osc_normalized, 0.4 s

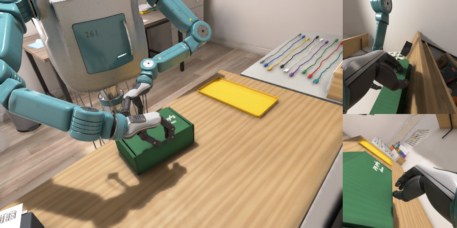R 561 -37 93, 9 40 -91, 20 89 41, 14, tips 15 33 124, 21 61 125, 5 61 125. L 368 -36 47, 56 -29 -78, -30 80 -52, 32, tips 16 -24 124, 21 -71 125, 4 -72 124. Base. Camera 989 -256 537, -69 41 -60, 56 82 -8

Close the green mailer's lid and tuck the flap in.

[0.000, 0.000, 0.000, 0.000, 0.000, 0.000, 0.64, 0.006, -0.009, 0.003, 0.000, 0.000, 0.000, 0.000, 0.000, 0.000, -0.046, -0.011, 0.020, 0.050, 0.159, 0.276, 0.12, -0.002, 0.023, 0.006, -0.002, -0.019, 0.005, 0.005, -0.020, 0.009, 0.000, 0.000, 0.000]
